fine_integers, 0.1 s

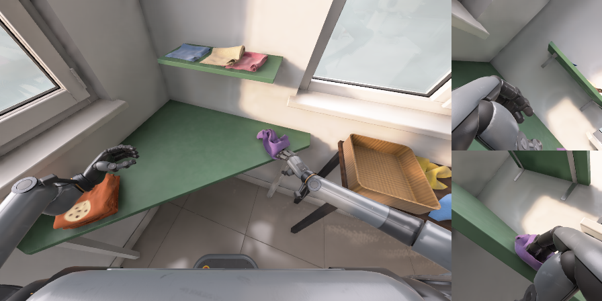R 555 -279 771, 56 25 -79, 73 30 62, 66, tips 16 4 124, 27 87 125, 6 88 125, -16 88 121. L 446 330 977, 29 -95 -8, -96 -29 1, 34, tips 17 -21 124, 26 -72 125, 6 -72 124, -15 -72 121. Base. Head 0 50. Camera 127 0 1398, 64 0 -77, 0 -100 0
55511,-27888,77089,14897,22296,7812,6615,1648,449,12425,2718,8654,12494,560,8775,12493,-1627,8801,12094,44610,33025,97731,14942,-10960,13643,3447,1682,-2146,12369,2585,-7242,12458,560,-7243,12426,-1484,-7224,12115,0,0,0,11,8808

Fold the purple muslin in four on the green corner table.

55998,-27845,77608,14579,22165,8208,4876,1650,1298,12374,2618,7556,12495,560,7566,12494,-1526,7637,12099,44599,33020,97733,14942,-10962,13644,3466,1672,-2152,12371,2617,-7290,12443,560,-7284,12394,-1502,-7220,12048,5,-1,-3,14,8807
